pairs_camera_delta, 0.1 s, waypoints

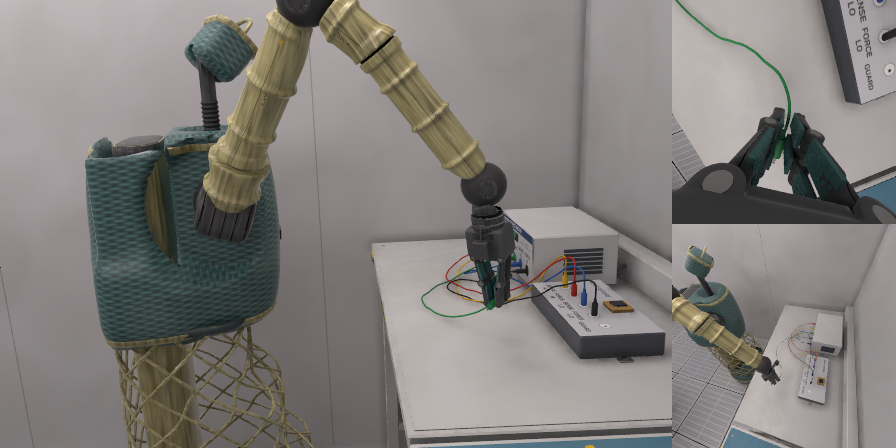R 325 142 1278, 18 94 29, 79 4 -61, 11. Base. Camera 1441, -5 -97 -24

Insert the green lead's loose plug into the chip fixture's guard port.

position x=+47 y=-16 z=-1 rotation rx=+6.3 ry=+18.7 rz=-10.6 grip=-11
